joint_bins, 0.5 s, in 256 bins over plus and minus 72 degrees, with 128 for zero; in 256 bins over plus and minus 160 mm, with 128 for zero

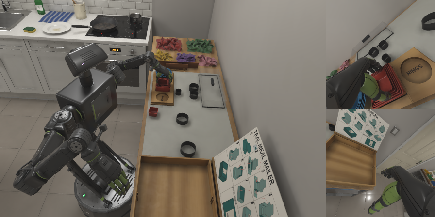R joints 92 72 -48 107 -98 101 -150, 433 -372 309, 0 0 -100, 100 0 0, 96, tips 15 -12 123, 21 106 124, 4 106 125, -13 107 122, -28 104 102. L joints 129 139 -101 128 67 -82 11, 218 545 89, 2 1 -100, -91 -42 -2, 76, tips 16 0 124, 21 -91 125, 4 -91 126, -12 -91 122, -28 -88 109. Torso joints 411. Base. Camera 770 -729 1140, -28 67 -69, 90 43 5

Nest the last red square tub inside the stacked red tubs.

128 128 128 128 128 128 128 255 128 128 128 128 128 128 128 128 128 128 128 128 128 128 128 129 125 131 133 147 125 109 219 128 126 128 128 129 128 128 129 128 128 128 128 128 128 128 128 128 128 128
